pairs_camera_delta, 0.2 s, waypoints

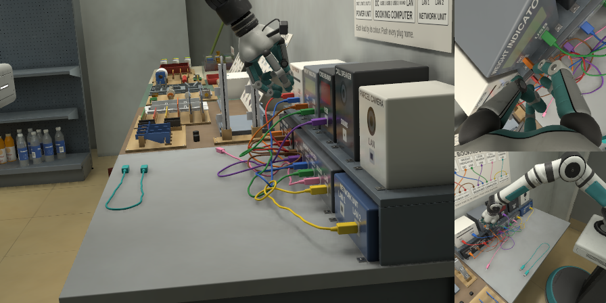R 131 -154 1432, 57 79 22, -81 48 34, 40, tips 0 28 100, 21 -7 147, 16 23 147, -16 22 147, -21 -7 147. Base. Camera 379, -7 -97 -23

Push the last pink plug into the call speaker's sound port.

position x=-9 y=-1 z=-3 rotation rx=+5.3 ry=+7.6 rz=+3.3 grip=-1 index index_x=+0 index_y=+0 index_z=+0 middle middle_x=+1 middle_y=+0 middle_z=+1 ring ring_x=+0 ring_y=-1 ring_z=+1 little little_x=+0 little_y=+0 little_z=+0 | base forward=+0 left=+0 turn_left=+0.0
